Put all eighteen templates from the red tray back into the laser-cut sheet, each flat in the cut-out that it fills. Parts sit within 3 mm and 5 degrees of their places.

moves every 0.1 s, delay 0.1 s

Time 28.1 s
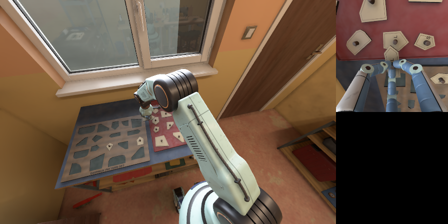C552 R462675371500599513462512408006t500490646i510506647m489506647e504557310 E487552

R460505461t500512493m516489489
R465508467
R473510475499500501500
R481511482
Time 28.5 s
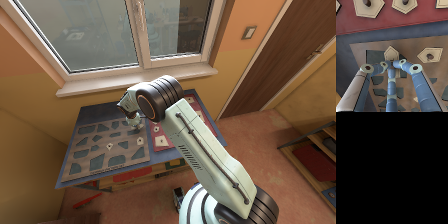C552 R444677354500599512462511408006t500490646i510505646m489506647e494558302 E487552

R489509490499500500500
R494507495499500500500
hold
hold
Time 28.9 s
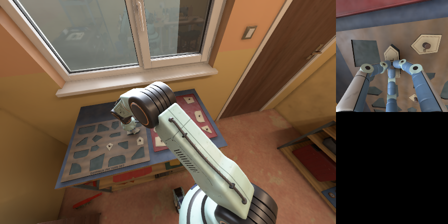C552 R438681348500599511461510408006t500489646i510505646m489506646e490561300 E487552

R501500500
hold
hold
R500502500
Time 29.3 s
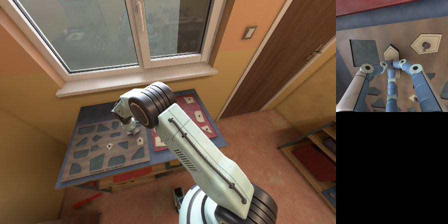C552 R438681348500599511461510408006t500489646i510505646m489506646e490561301 E487552

R500505500
R500506500
R500506500
R500506500
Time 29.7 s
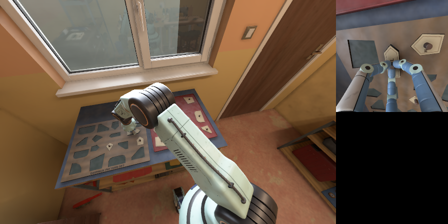C552 R438683348500599511461510408006t500489646i510505646m489506646e489562301 E487552

R500506500
R500505500
R500503500
hold
